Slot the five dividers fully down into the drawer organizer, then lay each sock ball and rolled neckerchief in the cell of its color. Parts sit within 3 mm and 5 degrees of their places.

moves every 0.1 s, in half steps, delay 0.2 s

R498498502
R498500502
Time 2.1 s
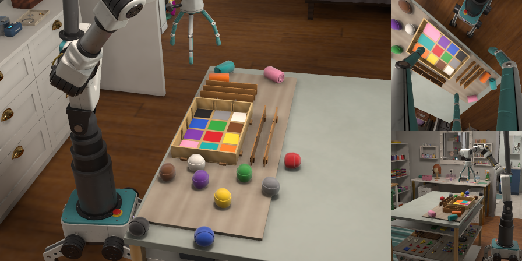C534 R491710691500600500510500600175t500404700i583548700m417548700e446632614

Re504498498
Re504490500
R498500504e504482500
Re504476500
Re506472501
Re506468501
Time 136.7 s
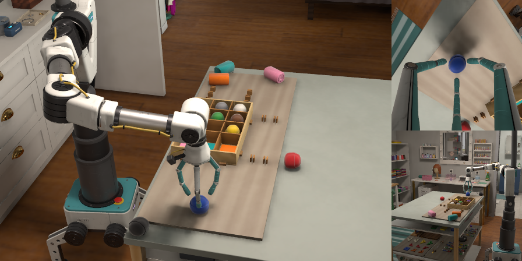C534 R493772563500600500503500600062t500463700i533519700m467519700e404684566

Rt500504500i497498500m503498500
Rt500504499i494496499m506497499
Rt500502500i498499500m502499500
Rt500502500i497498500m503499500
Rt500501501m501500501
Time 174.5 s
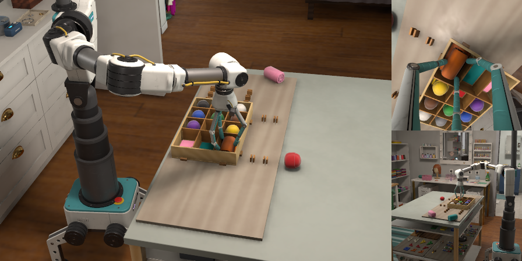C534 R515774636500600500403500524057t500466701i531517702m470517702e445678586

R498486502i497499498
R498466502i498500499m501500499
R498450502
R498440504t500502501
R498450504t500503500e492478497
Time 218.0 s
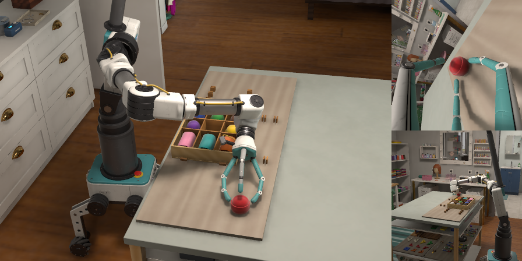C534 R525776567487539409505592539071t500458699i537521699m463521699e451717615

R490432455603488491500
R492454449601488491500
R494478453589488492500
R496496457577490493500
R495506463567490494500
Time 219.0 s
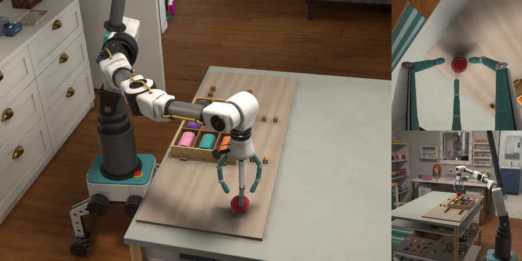C534 R524769560499600497500503600071t500458699i537521699m463521699e451712616

hold
hold
R499506514t500502500i498499500m503499500
R500516522t500508500i493496500m507496500
R498528520500498500500t500501500i498499500m502499500
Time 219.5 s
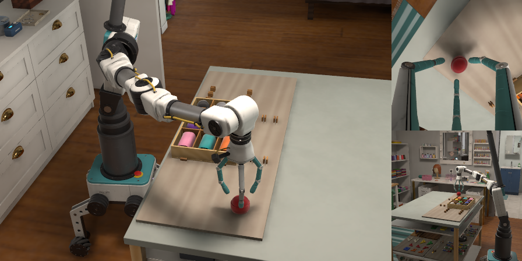C534 R524769560499600500500500600071t500458699i537521699m463521699e455712618

R497532514t500505500i493496499m507496499
R497524508t500502500i498499500m502499500
R497512506t500504500i496498500m504498500
R498502504500500498500t500504501i497498501m503499501
R496498504t500501500i498499500m502499500
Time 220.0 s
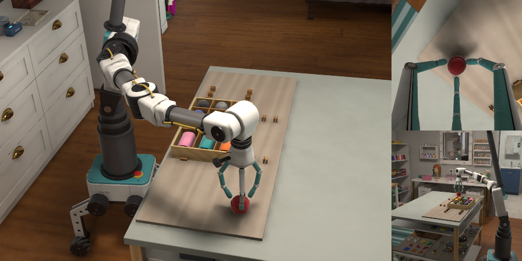C534 R524775562499600500499500600056t500465699i530517699m471517699e452715616

Rt500506499i492496498m508495498
Rt500502500i498499500m502499500
Rt500506499i494497499m506496499
Rt500505499i493496499m506497499
Rt500507499i491495498m508495498
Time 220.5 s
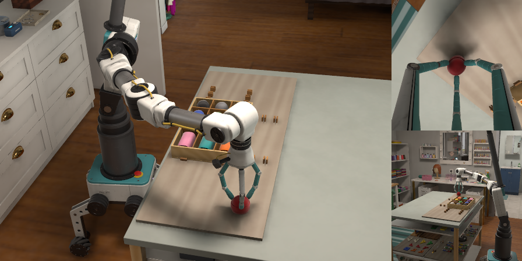C534 R524775562500600500499500600045t500470699i525514699m476514699e451715615

Rt500506499m508496498
hold
R497492506
R497490506
R497486506
R496476504
R496460504
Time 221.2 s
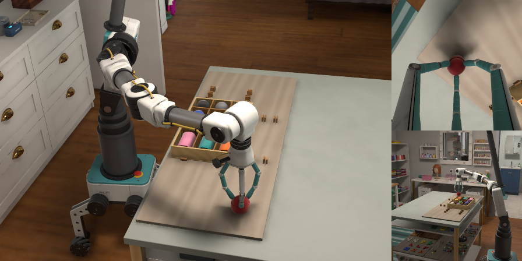C534 R524775562500600500499500600039t500474699i523513699m477512699e451715615

R495436512500498500500
R492410525500492500500
R490408551500482500500
R483430585498470500500
R476460612498458500500
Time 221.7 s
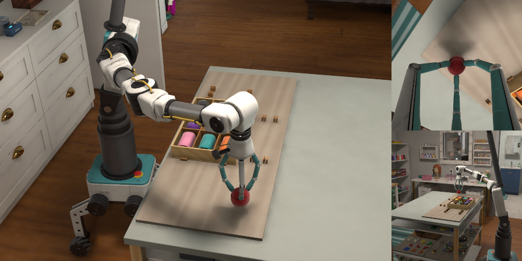C534 R524767563500600500499500600039t500474698i523513699m478512699e452711616

R471482628500452500500e426518472
R470492636502448502500e438520479
R470496640502448502500e449518484
R470500640502448502500e461520487
R472500640502448502500e469518489
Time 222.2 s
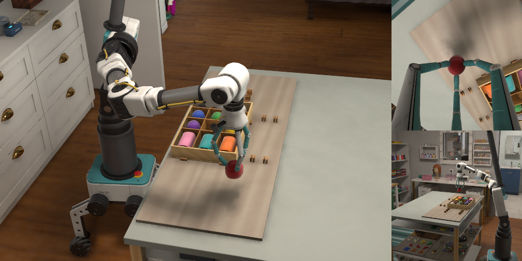C534 R521756582500600499473502596039t500474698i523513699m478512699e438712611

R472498638504448500500e480514494
R472496638504448500500e486510495
R472496638504448500500e494506497
R472498638502448502500
R472498638502448502500i492497498
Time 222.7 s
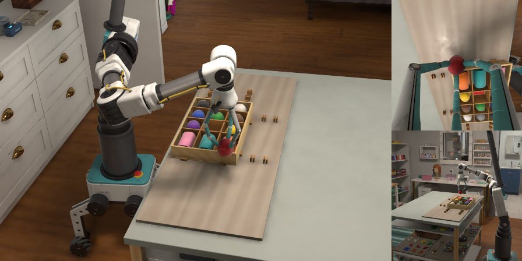C534 R515756611500600499439501579039t500474698i523513699m478512699e430715610

R472498638502448502500
R472498636502448500500e518490504
R472500636502448500500e524486504
R476504620502454500500e526488506
R480514593502466502500e522494506
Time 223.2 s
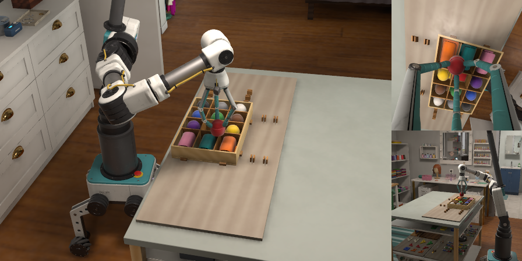C534 R509756643500600499411501546039t500474698i522513699m478512699e433714610

R487516559502478500500
R491510529
hold
Rm508497498
hold
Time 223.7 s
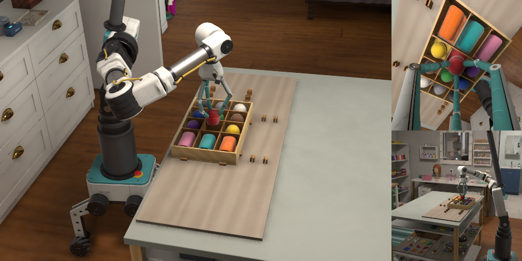C534 R505759662500600499403500524039t500474698i522513699m478512699e437712611

hold
R498512502
R498530502
R498550502500498500500
R498558502
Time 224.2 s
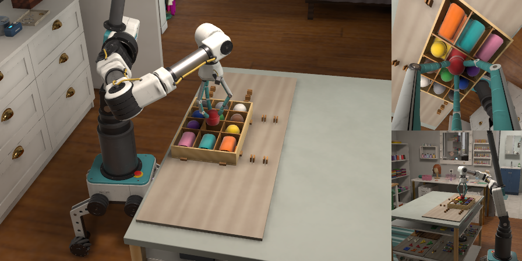C534 R505759662500600500403500523039t500474698i522513699m478513699e437712611

R498558502
R498550502
R498532504
hold
hold
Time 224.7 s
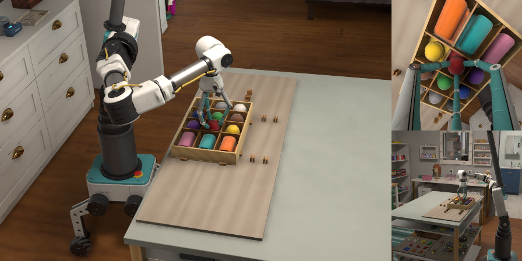C534 R505771662500600500403500522039t500474698i522513699m478513699e435716610

hold
hold
Rt500502500i496498499m504499499
Rt500501500i500500501m500500501
Rt500499500i501501500m499500500
Rt500498500i501501500m499501500
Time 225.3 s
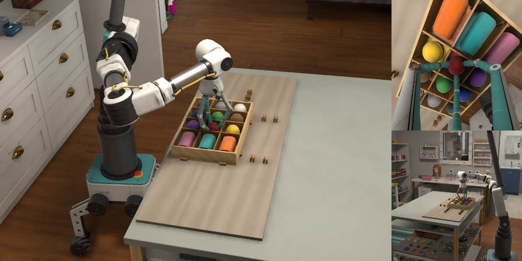C534 R505774662500600500403500523039t500474699i522513699m478513699e435717610

Rt500498500i501501499m498501499
Rt500498500
Rt500499500
Ri501500500
R500486502t500499500
R500468502m498501501
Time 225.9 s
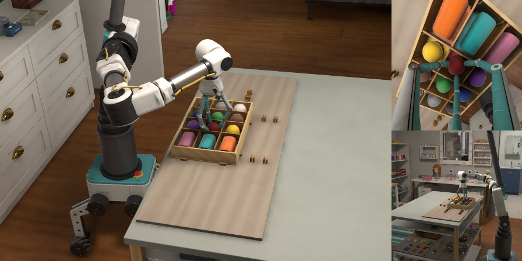C534 R505774662500600500403500523043t500473698i524515699m476514698e435717610

R500448502t500498500m499500500
R498438502t500499500m499500500
R498448504t500499501i501501501
R498466504t500499501i502501501m499501501
Rt500499501
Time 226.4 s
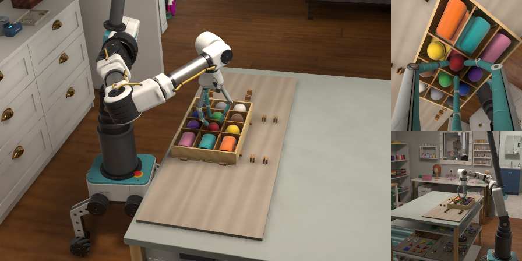C534 R505766662500600500403500523045t500471699i525515699m475514699e436715611

Rt500499500
hold
R498498502
hold
hold
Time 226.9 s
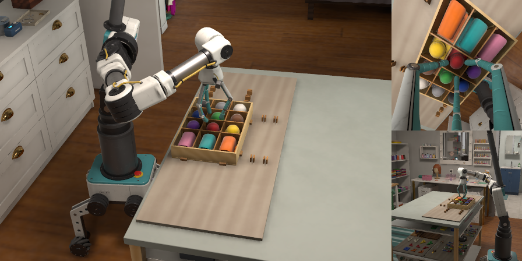C534 R505763662500600500403500523048t500469699i526515699m474515699e437714611

R498500502
hold
hold
hold
hold
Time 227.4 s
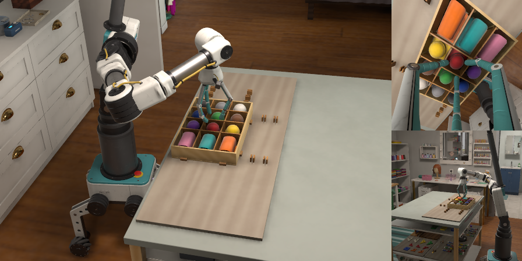C534 R505763662500600500403500523048t500469699i526515699m474515699e436714611

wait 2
R498478502500498500500t500495500i504502500m496502500e500490500
R498456504500494500500t500490500i509505500m491505500e504484502
R493420507500478500500t500485500i513507500m487508500e511474509
R487392513498456500500t500483500i515509500m485509500e517468510
R478378520498428500500t500483500i516509500m485509500e521460514
R472378526498406500500t500483500i516509500m484509500e517452515
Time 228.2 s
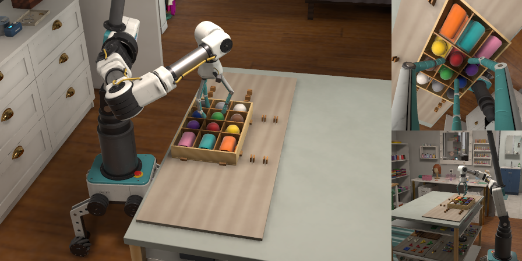C534 R505755662500600500401500515073t500456699i537521700m463521700e437712611

R469384529500392500500t500483500i515509500m484509500e504436518
R469392529500390500500t500483500i515509500m485509500e490426519
R474410526500406500500t500483500i515509500m485509500e483432517
R478434518500430500500t500483500i515509500m485509500e485448515
R487462511500460500500t500483500i515508500m485509500e487472507
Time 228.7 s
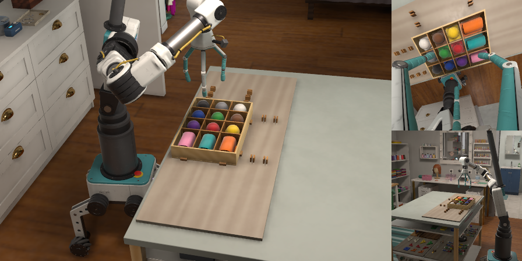C534 R500733667500600500411500454124t500431700i559534700m441534700e440700615

R494482505500482500500t500484500i515508500m486508500
hold
hold
Rm499500500
hold
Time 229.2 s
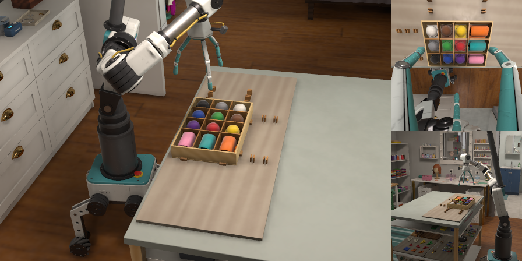C534 R498724669500600500430500428175t500404700i584548700m417548700e438692617

R503504506t500506500i495497500m505497500
R513516513t500511500i490494500m510495500
R526530524t500511500i491495500m509495500
R539544532t500511499i491495499m509495499
R547552538t500511499i491495499m509495499
R549556538t500512500i491495500m509494500
R549556540t500513500i490494500m510494500
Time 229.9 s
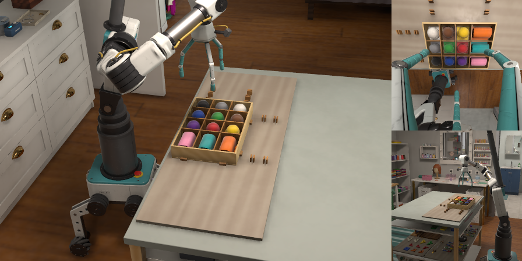C534 R501728671500600500430500428157t500415700i574542700m427543700e441692618

R549556538t500513500i489494500m511494500e537502513
R549558540t500512500i490494500m510494500e539502515
R549558538t500513500i490494500m510494500e541502518
R551556539t500513500i490494500m510494500
R551556539t500512500i490494500m510494500
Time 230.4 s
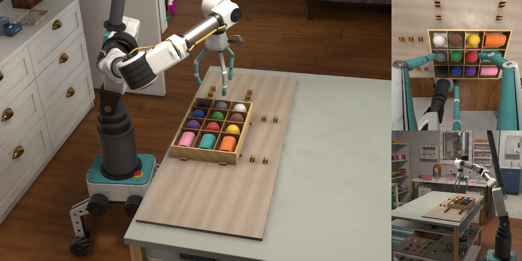C534 R513741680500600500430500428115t500438699i556532700m444532699e450692621

R549556540t500512500i490494500m510494500
R547558538t500512500i490494500m510494500
R545560536t500512500i490494500m510494500
R543562534t500512500i489494500m510494500
R536560529t500512500i489494500m510494500e537516517
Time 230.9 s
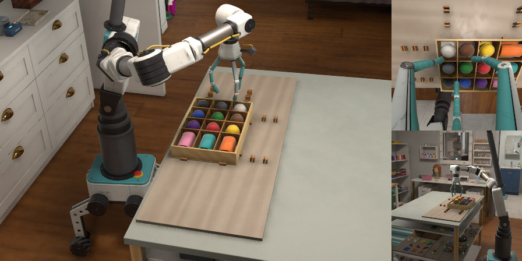C534 R524754687500600500430500428077t500458699i541523700m460523699e460692626

R526554522t500512500i489494500m511494500e527514512
R515540515t500505500i489494500m511494500e516512505
Rt500504500i495497500m509495500
Rt500502500i495497500m504498500
R498500502i497498499m502499499
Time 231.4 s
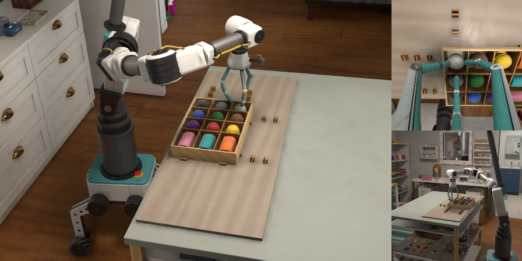C534 R531767693500600500430500428040t500476699i524514700m476514700e468695630

Rt500507498i491495497m507496497
R498498502t500501500i499499500m502499500
Rt500504499i495497499m505497499
R498504502t500497502i503502502m497502502
R498510502t500498501
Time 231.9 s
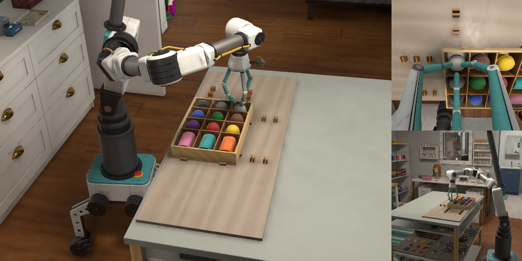C534 R532768693500600500430500428023t500482698i515509698m485509698e468695630

R498514502
R500514502
hold
R498504502
R500500502
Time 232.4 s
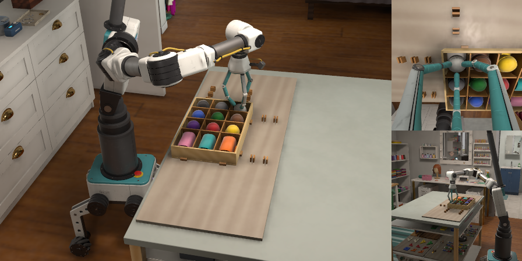C534 R532771693500600500430500428029t500479700i518510700m482511700e468696630

R504500502
R508500503
R508500503i501500500
hold
R502498502i502500500
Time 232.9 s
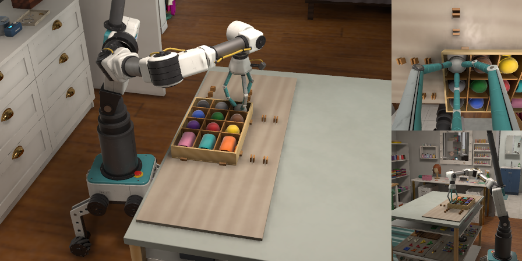C534 R532771693500600500430500428029t500479700i518511699m482511700e469696630

R500492502
R498486502
R498480502i499500500
R498478502i499500500
hold
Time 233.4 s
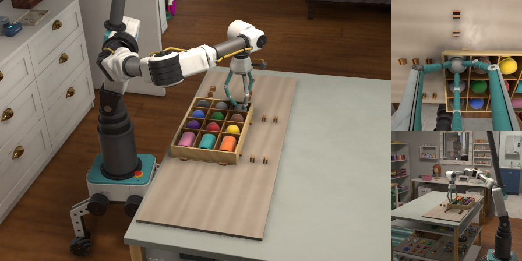C534 R533770693500600500430500428031t500479700i519511699m482511700e469696630

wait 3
R498496502
hold
R498496502
hold
hold
R498478502t500494500i505503500m495502500
R496458502t500489500i510505500m490505500
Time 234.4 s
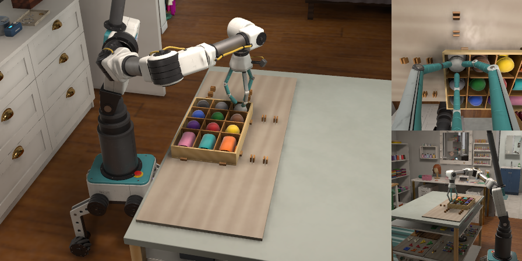C534 R533768693500600500430500428030t500479700i518511699m482511700e469696630

R483426492t500485500i514508500m486508500e484476501
R467406483t500483500i515508500m485509500e467470491
R447400467t500483500i515509500m485509500
R431404458t500483500i515509500m485509500
R420412449t500483500i515509500m485509500
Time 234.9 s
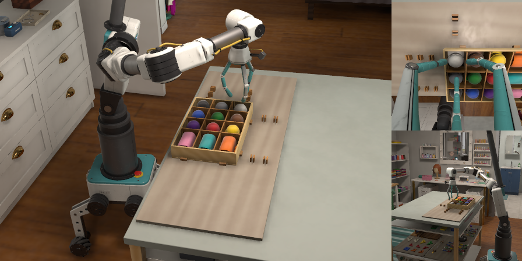C534 R532760692500600500430500428056t500465700i530517700m470517700e466692630

R416418447t500483500i515509500m485509500
R412420446t500483500i515509500m485509500
R412422444t500483500i515509500m485509500e431506468
R412422444t500483500i515509500m485509500e428506470
R416426447t500483500i515509500m485509500
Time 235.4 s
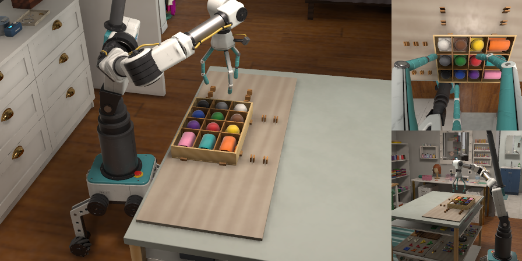C534 R515739681501600500430501428118t500434700i556533700m444533700e451691622

R431438458t500483499i515509499m485508499
R448454469t500487499i513507499m488507499
R471472485
Rt500497500i503501500
Rm499500500
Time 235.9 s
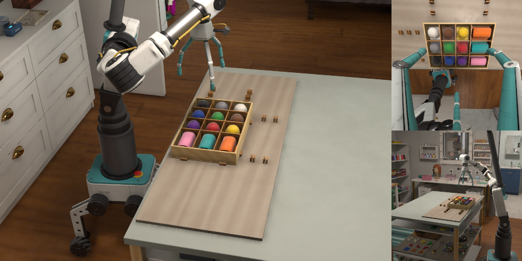C534 R499725670501600501430501428174t500406699i581547699m420547699e439692617

R498498502
hold
hold
hold
hold
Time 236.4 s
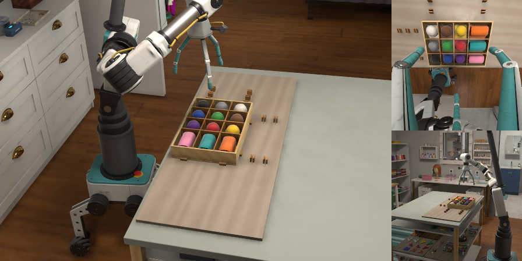C534 R498724669500600500430500428175t500403699i584548699m416548699e438692617

R500498504
hold
hold
hold
hold
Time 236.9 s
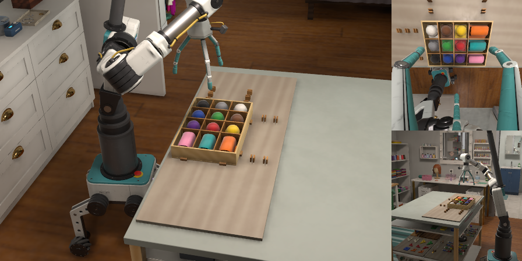C534 R498724669500600500430500428175t500403699i584548699m416548699e438692617

done
